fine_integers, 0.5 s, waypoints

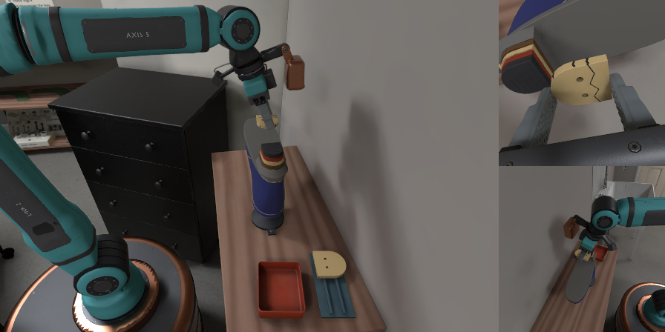R 551 75 309, 34 -4 -94, 13 99 0, 56. Camera 389 -580 672, 14 78 -61, 98 -17 0
55148,7523,30872,1839,27889,-276,5559

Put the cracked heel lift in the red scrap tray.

54255,-1558,31178,5336,27484,-973,4560
